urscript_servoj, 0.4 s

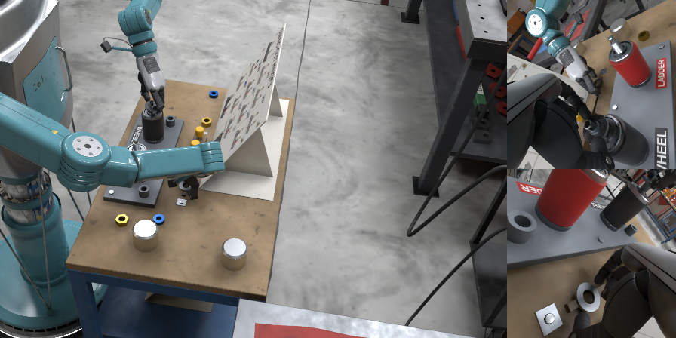R joints 81 18 -95 56 122 -71 -93, 500 -77 7, -1 1 -100, -51 86 1, 29, tips 16 16 107, 16 77 108, 6 44 74. L joints 66 46 -69 136 51 -73 38, 373 80 121, 0 -1 -100, -67 74 -1, 18, tips 18 -24 106, 17 -69 108, 6 -45 63. Torso joints 328. Base. Camera 729 -1095 1123, -4 71 -71, 99 14 8
servoj([1.4051, 0.3176, -1.6605, 0.9746, 2.1343, -1.2477, -1.6285]) # right
rq_move(177) # right
set_thumb([0.016, 0.016, 0.107]) # right
set_index([0.016, 0.077, 0.108]) # right
set_middle([0.006, 0.044, 0.074]) # right
servoj([1.1484, 0.8011, -1.2129, 2.3822, 0.8957, -1.2723, 0.6599]) # left
rq_move(207) # left
set_thumb([0.018, -0.024, 0.106]) # left
set_index([0.017, -0.069, 0.108]) # left
set_middle([0.006, -0.045, 0.063]) # left
set_torso([0.328])
set_base([0.000, 0.000, 0.0000])

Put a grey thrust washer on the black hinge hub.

servoj([1.3990, 0.3117, -1.6591, 0.9634, 2.1320, -1.2477, -1.6356]) # right
rq_move(176) # right
set_index([0.016, 0.078, 0.108]) # right
servoj([1.1142, 0.8036, -1.2321, 2.3709, 0.8500, -1.2473, 0.6532]) # left
rq_move(209) # left
set_thumb([0.017, -0.023, 0.105]) # left
set_index([0.018, -0.066, 0.106]) # left
set_middle([0.006, -0.044, 0.066]) # left
set_base([0.000, 0.000, -0.0001])
